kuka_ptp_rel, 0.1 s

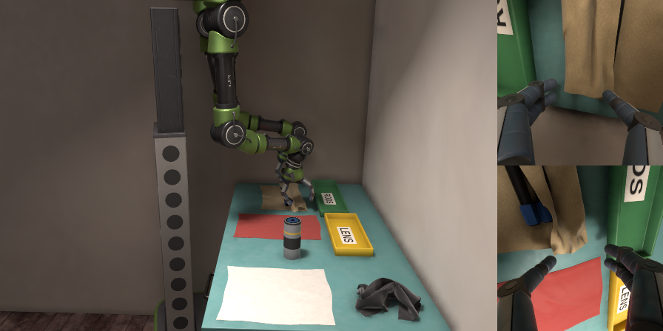R joints -20 -6 87 12 -100 35, 397 -108 855, 30 -8 -95, 92 -24 31, 71, tips 0 -45 145, 12 44 147, -12 44 146. L joints -8 4 77 -4 -110 -8, 442 177 855, 17 -5 -98, -95 25 -18, 67, tips 0 43 146, 12 -42 147, -12 -42 146. Torso joints 812. Base. Camera -136 -1674 1491, 19 94 -28, 98 -20 -1

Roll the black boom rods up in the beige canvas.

R: PTP_REL {A1 0.14, A2 0.35, A3 -1.12, A4 -0.07, A5 0.72, A6 -0.30}
R: GRIP(71.6)
L: PTP_REL {A1 0.06, A2 0.05, A3 -0.13, A4 -0.03, A5 0.09, A6 -0.06}
L: GRIP(68.2)
